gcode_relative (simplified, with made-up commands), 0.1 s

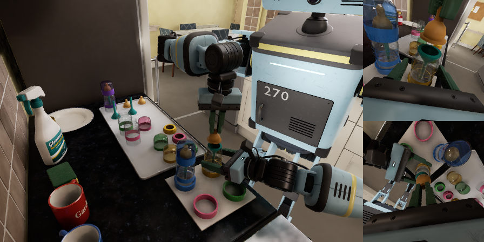R 439 -81 176, 0 0 -100, 71 -70 0, 11. L 438 -81 66, 8 -96 -25, -100 -9 1, 75. Base. Camera 881 215 516, -61 -60 -52, -71 71 1

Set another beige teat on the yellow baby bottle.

T1 G91 G1 X-0.6 Y0.8 Z-2.0 A0.0 B0.0 C0.0 S8.8
